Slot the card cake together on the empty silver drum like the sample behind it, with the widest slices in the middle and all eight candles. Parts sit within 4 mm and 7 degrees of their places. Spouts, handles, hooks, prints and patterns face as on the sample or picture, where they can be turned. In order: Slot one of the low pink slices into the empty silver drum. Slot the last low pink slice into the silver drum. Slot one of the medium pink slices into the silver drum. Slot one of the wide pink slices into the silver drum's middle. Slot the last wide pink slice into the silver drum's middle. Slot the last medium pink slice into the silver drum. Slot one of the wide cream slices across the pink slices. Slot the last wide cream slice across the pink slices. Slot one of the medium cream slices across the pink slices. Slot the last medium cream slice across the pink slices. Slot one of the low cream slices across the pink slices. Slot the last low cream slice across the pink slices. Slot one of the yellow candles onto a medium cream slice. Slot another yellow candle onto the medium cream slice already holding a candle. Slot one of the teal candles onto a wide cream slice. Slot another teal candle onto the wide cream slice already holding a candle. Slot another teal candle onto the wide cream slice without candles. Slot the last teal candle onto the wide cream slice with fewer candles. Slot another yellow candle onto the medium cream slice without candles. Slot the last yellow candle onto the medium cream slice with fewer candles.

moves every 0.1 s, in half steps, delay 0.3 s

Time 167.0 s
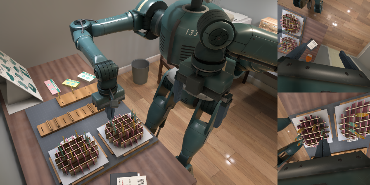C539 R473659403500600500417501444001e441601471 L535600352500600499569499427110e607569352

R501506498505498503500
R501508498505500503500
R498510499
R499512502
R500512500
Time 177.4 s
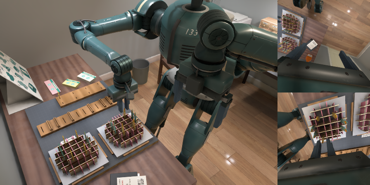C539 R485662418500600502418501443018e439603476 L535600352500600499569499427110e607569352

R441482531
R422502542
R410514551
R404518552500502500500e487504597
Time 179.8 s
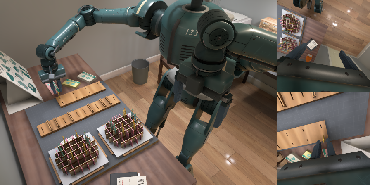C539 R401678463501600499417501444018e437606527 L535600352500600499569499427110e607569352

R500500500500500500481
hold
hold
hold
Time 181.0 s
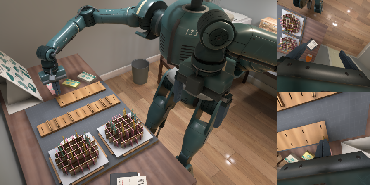C539 R401678463501600499417501444001e437606527 L535600352500600499569499427110e607569352

R549446465
R568460451
R579472444
R583482442e490490467
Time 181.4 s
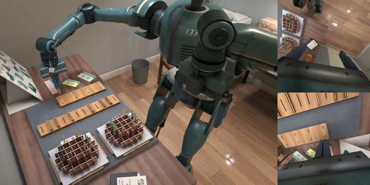C539 R405666460501600499417500444001e437603529 L535600352500600499569499427110e607569352

R584486440500500500500
R585488439
R585490439
R584490440
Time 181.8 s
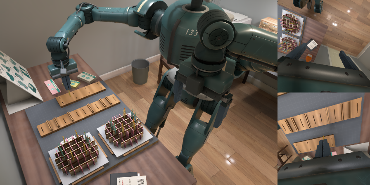C539 R422661448501600500417500444001e436601524 L535600352500600499569499427110e607569352

R587490440
R587490440
R584490440
R584490440e505490420
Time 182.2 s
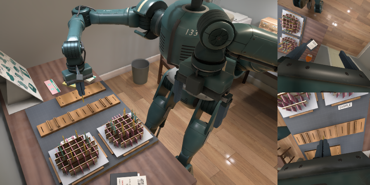C539 R441658435501600500417501444001e433601512 L535600352500600499569499427110e607569352

R584492440
R582498441
R577504445500500500500
R555512460
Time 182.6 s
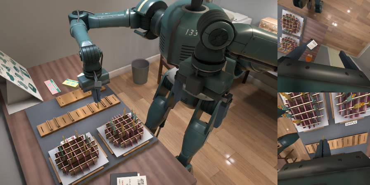C539 R460656422501600500417501444001e434600496 L535601352500600499569499427110e607569352

R530520479
R513518492
hold
R500502500
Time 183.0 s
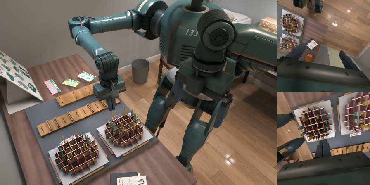C539 R474658412501600500417501444001e437601479 L535601352500600499569499427110e607569352

hold
hold
hold
hold
R499504497503498502500
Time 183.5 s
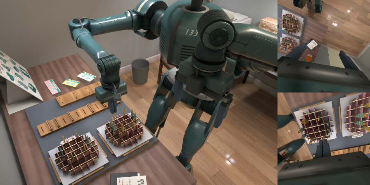C539 R475659412501600500417501444001e438602478 L535600352500600499569499427110e607569352

R499506497505500503500
R499508497503500502500
R500510500
R500512500
R500512500
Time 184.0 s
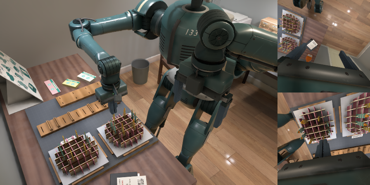C539 R475660411500600502418501443001e439602476 L535600352500600499569499427110e607569352

R500512500
R502510501
R500508500
R501506498
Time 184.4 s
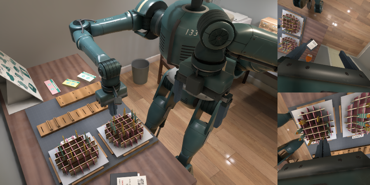C539 R475663411499600502418501443001e439603476 L535600352500600499569499427110e607569352

hold
R500500500
hold
hold
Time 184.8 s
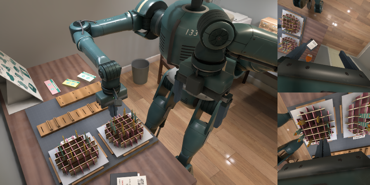C539 R475664411499600502418501443001e439604476 L535600352500600499569499427110e607569352

hold
hold
hold
hold
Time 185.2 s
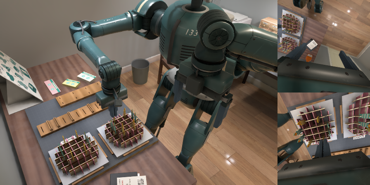C539 R475664411499600502418501443001e439604476 L535600352500600499569499427110e607569352

hold
hold
R500500500500500500539
hold
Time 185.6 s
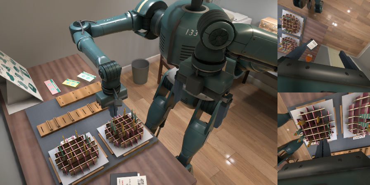C539 R475664411499600502418501443001e439604476 L535600352500600499569499427110e607569352

hold
hold
hold
hold
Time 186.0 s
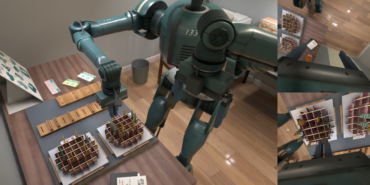C539 R475664411499600502418501443011e439604476 L535600352500600499569499427110e607569352

hold
hold
R500498500
R500486500
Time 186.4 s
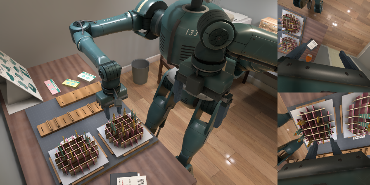C539 R475664411499600502418501443040e439604476 L535600352500600499569499427110e607569352

R500470500
R500454500
R502442501
R508432503
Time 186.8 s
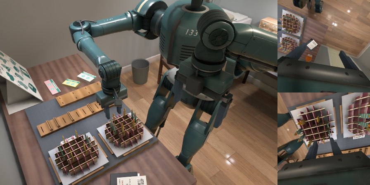C539 R475663411499600502418501443040e439604476 L535601352500600499569499427110e607569352

R517428504
R533434507
R546446511
R541464510
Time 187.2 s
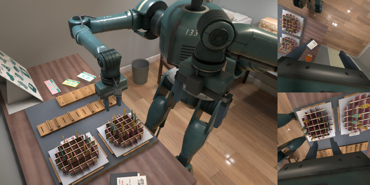C539 R476651411500600502418501443040e439598476 L535601352500600499569499427110e607569352

R531480508
R518492505
hold
R500500500
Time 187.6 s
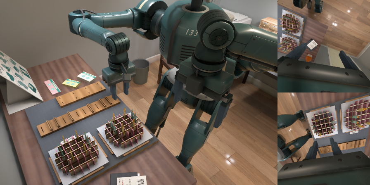C539 R484639413499600502418501443040e440592473 L535600352500600499569499427110e607569352

hold
R499502497500500500478
R499508490498500499500
R498518482497500498500
R495526475493500496500
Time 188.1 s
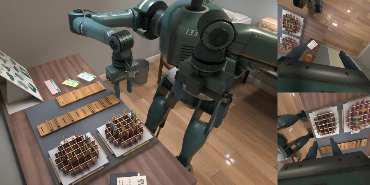C539 R486638414500600502418501443040e441591472 L535600352500600499569499427110e607569352

R496530469492500495500
R495536461490500493500
R495542456489500495500
R494546458489500495500
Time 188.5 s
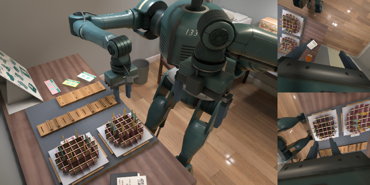C539 R485642409502600499418501443032e441594471 L535600352500600499569499427110e607569352

R495548463490502493500
R498548475
R502546487498500499500
R503538492
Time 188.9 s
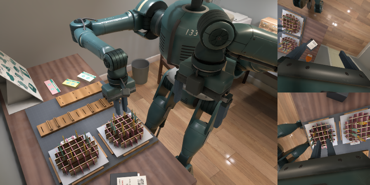C539 R484652401506599491418500443018e441600469 L535600352500600499569499427110e607569352

R502530497
R501526498
R501522498
R501512498
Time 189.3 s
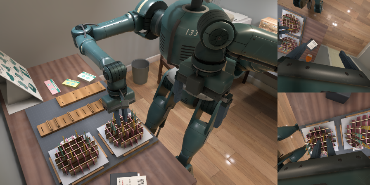C539 R484661398507599490417500444018e442605468 L535600352500600499569499427110e607569352

hold
hold
R500500500500500500481
hold
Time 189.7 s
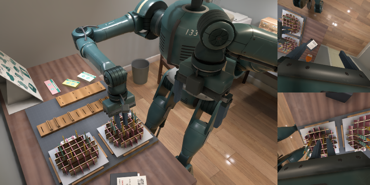C539 R485665397507599490417500444018e443608468 L535600352500600499569499427110e607569352

hold
hold
hold
hold
hold
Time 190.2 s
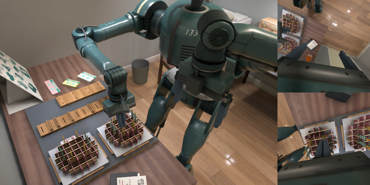C539 R485665397507599490417500444002e443608468 L535600352500600499569499427110e607569352

hold
hold
R500498500503500502500
R501498498507500504500
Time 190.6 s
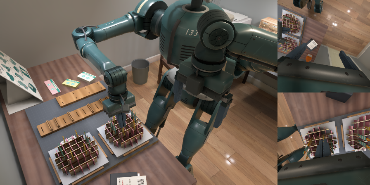C539 R485665397507599490417500444001e443608468 L535600352500600499569499427110e607569352

R502498497508500505500
R502498497510500507500
R501496498510500507500
R502494497508500505500
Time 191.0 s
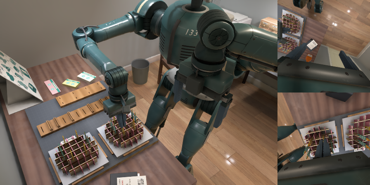C539 R485664397505600493417500444001e444607466 L535600352500600499569499427110e607569352

R501492498
R500490500502500501500
R500488500
R500490500
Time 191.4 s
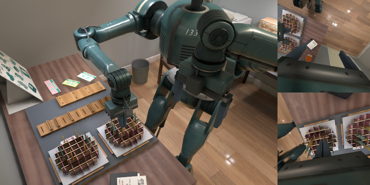C539 R485663396501600500417501444001e446605462 L535600352500600499569499427110e607569352

hold
hold
hold
hold
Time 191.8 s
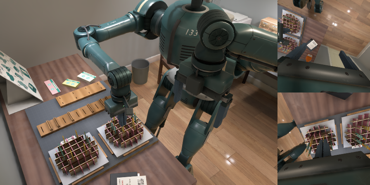C539 R485661397501600500417501444001e446604461 L535600352500600499569499427110e607569352

hold
hold
hold
hold
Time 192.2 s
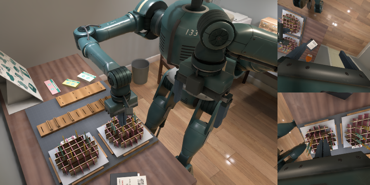C539 R485661397501600500417501444001e446604461 L535600352500600499569499427110e607569352

hold
hold
hold
hold
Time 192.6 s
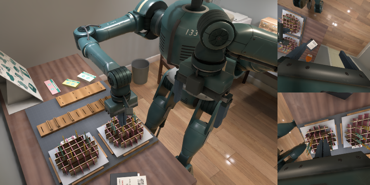C539 R485661397501600500417501444001e446604461 L535600352500600499569499427110e607569352

hold
hold
hold
R501500498
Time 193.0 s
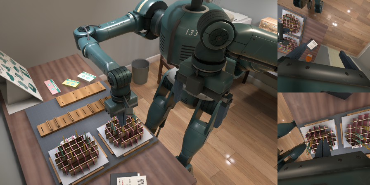C539 R485661397501600500417501444001e446604461 L535600352500600499569499427110e607569352

R503500499497498501500
R503504499
R500506500500500500500
R498508499
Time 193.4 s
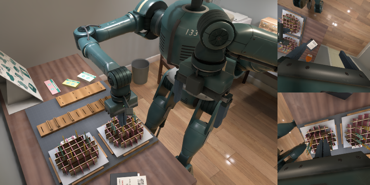C539 R485661396501600500417501444001e446604461 L535600352500600499569499427110e607569352

R500508500
R500508500
R500508500
R500508500
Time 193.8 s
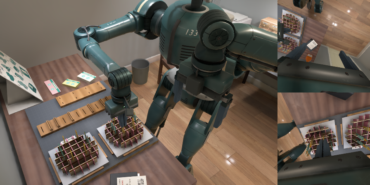C539 R486663396501600499418500443001e446604461 L535600352500600499569499427110e607569352

hold
R500502500
hold
hold
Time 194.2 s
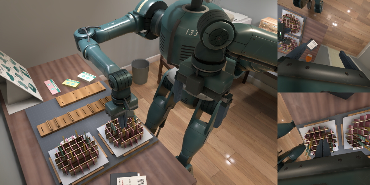C539 R486664396501600499418500443001e447605461 L535600352500600499569499427110e607569352

hold
hold
hold
hold
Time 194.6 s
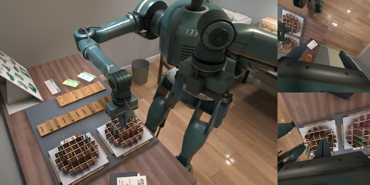C539 R486665396501600499418500443001e446605461 L535600352500600499569499427110e607569352

hold
hold
hold
R500500500500500500517
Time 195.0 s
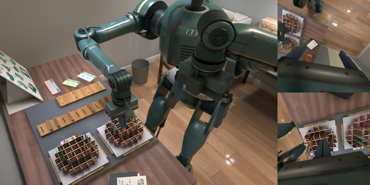C539 R486665396501600499418500443001e447605461 L535600352500600499569499427110e607569352

hold
hold
hold
R500492500
R500480500
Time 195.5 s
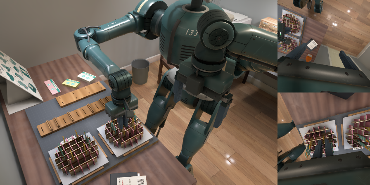C539 R486665396501600499418500443014e446605461 L535600352500600499569499427110e607569352

R501468503
R504460505498500499500
R513468513495500497500
R526482526490500493500
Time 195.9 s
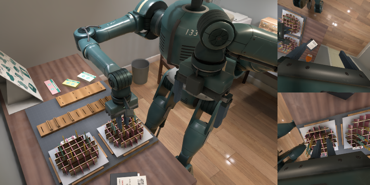C539 R486663396501600499418500443018e446605461 L535600352500600499569499427110e607569352

R535496535489500491500e483502530
R535506535489500491500
R527518525493500493500
R515530510
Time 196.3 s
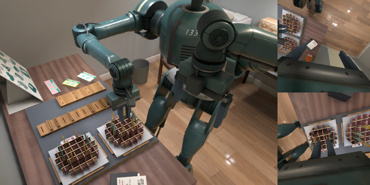C539 R489656400503600495418500443018e444602464 L535601352500600499569499427110e607569352

R507534500
R504534498
R501524498
hold
